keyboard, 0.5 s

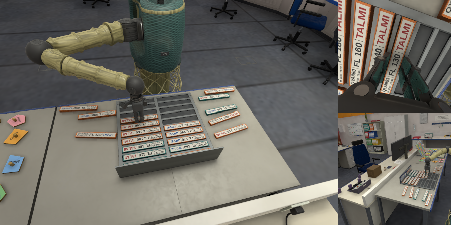R -129 781 613, 0 100 0, -22 0 98, 33. Base. Camera 817, 4 77 64, 100 -5 0

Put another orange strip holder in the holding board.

> a54 r37 s28 e2 z8
